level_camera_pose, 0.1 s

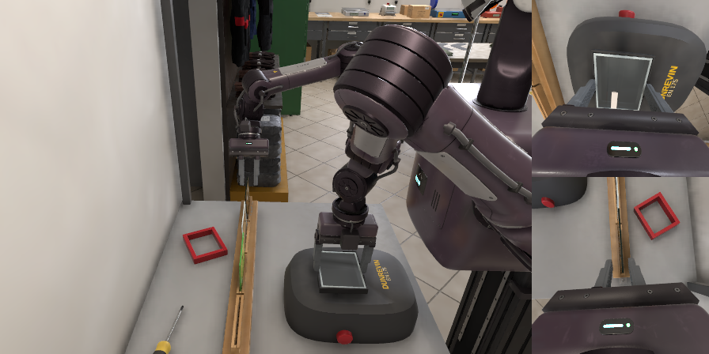R -42 545 944, 0 85 -53, -100 0 0, 28. L 166 558 614, -3 100 -1, 100 3 -1, 89. Base. Camera 666, 1 49 87, 100 -1 0
R490636486500585447400500500028 L542639404497600499600503499089 B500500500

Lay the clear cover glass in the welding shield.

L541640404500600499600500499083
